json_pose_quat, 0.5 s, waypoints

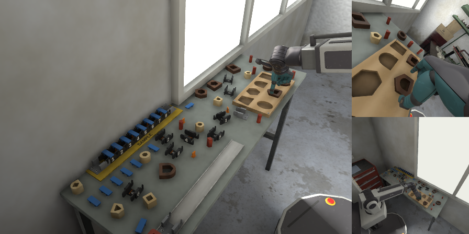R 571 -22 51, 0 1 -100, 29 -96 -1, 43, tips 15 5 122, 15 90 122, 6 36 84, -8 30 74, -18 31 65. Base. Camera -68 1010 761, 63 -46 -62, -59 -81 0
{"arm": {"position": [0.571, -0.022, 0.051], "rotation": [0.003, -0.989, -0.147, -0.002], "gripper": 0.043, "thumb": [0.015, 0.005, 0.122], "index": [0.015, 0.090, 0.122], "middle": [0.006, 0.036, 0.084], "ring": [-0.008, 0.030, 0.074], "little": [-0.018, 0.031, 0.065]}, "base": [0.000, 0.000, 0.000]}

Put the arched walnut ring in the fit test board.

{"arm": {"position": [0.556, 0.089, 0.084], "rotation": [0.001, -0.979, -0.204, -0.004], "middle": [0.006, 0.037, 0.087], "ring": [-0.009, 0.031, 0.077], "little": [-0.018, 0.032, 0.070]}}
